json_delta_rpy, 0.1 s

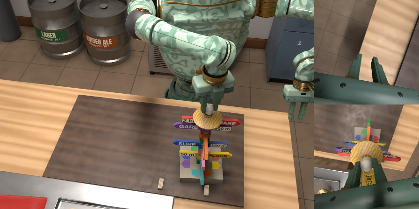R 585 -80 1112, 0 0 -100, -17 99 -1, 27. L 492 280 916, 34 -5 -94, -14 -99 0, 24. Base. Camera 1270 -294 1890, -67 6 -74, 9 100 -1

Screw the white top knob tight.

{"right": {"rotation": {"roll": 0.0, "pitch": -0.1, "yaw": -12.3}, "grip": 0.19}}
